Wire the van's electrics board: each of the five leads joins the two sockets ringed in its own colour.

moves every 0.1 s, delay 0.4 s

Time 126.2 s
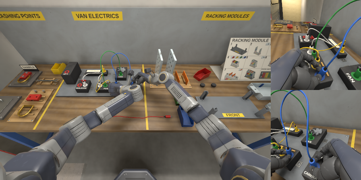C549 R495637383428569489483497598003t516535624i515561626m506545562r490543556l478542550e574611294 L467639381491567573599512501000t515460622i521441625m507455562r490457556l478458551e439614296 E500549

L500499499
hold
Rt499499500m500499505r500498504l500498504 Lt501500500
Rm500500504l500499503
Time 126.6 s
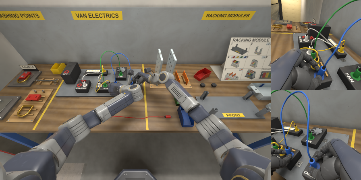C549 R495637382429569489482498598007t517532624i515564626m506545562r490543556l478542550e574611293 L467640381491568573599512501002t516463622i520437625m507455562r490457556l478458551e439614296 E500549

Rt499499500m500497505r500499503l501497504 L499499499
R500496499t499499500m500499506r500498503l501499504 L499494501500500498500
R500491500r500498504 L499487503500500496500
R500487501m500501504l500501503 L499483505500500494500
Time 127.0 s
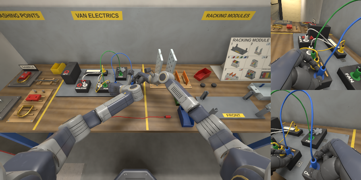C549 R495637382429569489482498598009t517530624i515565626m506544563r490542557l478541551e574611293 L467639381491567573599512501003t516464623i520437625m507455562r490457556l478458551e439614296 E500549

R500487501r500500502l500500502 L499484505500501494500
R500491500m500500502r500500502 L499489504500501496500t500499499
Rm500500502l501500501 L499495501500500498500t500500499i500501500m500500501r500500501
Rr500501501 Lt499504501i498500500m500501505r500500503l500500503
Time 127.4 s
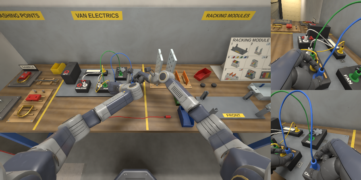C549 R495635382428569489482498598010t516529624i515565626m506543571r490540562l478539557e574611294 L467637382493568573600509501004t516465623i520436625m507455562r490457556l478458551e438613296 E500549

Rt499501500i500495499r500501501 Lt498504502i495498500m499501512r500503510l501503509
Rt499504500i500493499l500500501 Lt498501502i496501500
Lt499498501i498502500
Rt500504500i500496500 Lt500496500i500504500
